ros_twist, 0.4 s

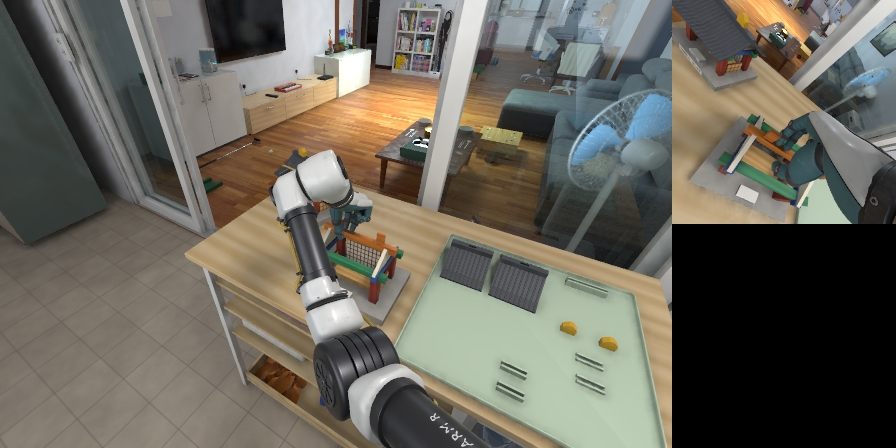R 640 -207 180, 0 -1 -100, 68 -74 0, 23, tips 15 28 124, 24 66 125, 6 66 125, -10 40 65, -22 39 58. Base. Camera 94 -26 630, 77 -22 -60, -27 -96 1

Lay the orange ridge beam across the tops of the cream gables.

twist: {linear: {x: 0.015, y: 0.014, z: 0.000}, angular: {x: 0.00, y: 0.00, z: 0.00}}
gripper: {position: 0.024}
thumb: {thumb_x: 0.000, thumb_y: 0.000, thumb_z: 0.000}
index: {index_x: 0.000, index_y: 0.000, index_z: 0.000}
middle: {middle_x: 0.000, middle_y: 0.000, middle_z: 0.000}
ring: {ring_x: 0.000, ring_y: 0.000, ring_z: 0.000}
little: {little_x: -0.001, little_y: 0.000, little_z: 0.003}
cmd_vel: {linear: {x: 0.000, y: 0.000}, angular: {z: 0.000}}
